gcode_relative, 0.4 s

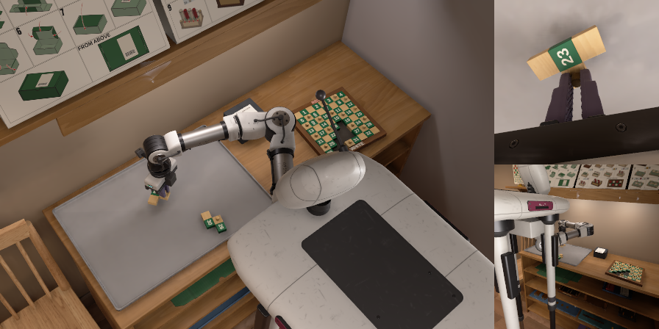R 676 114 74, 0 0 -100, 41 -91 0, 11. Base. Camera -209 531 1593, 44 -37 -82, -62 -78 3

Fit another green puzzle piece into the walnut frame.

G91 G1 X-16.6 Y-75.1 Z17.3 A0.1 B-0.3 C-16.8 S0.5
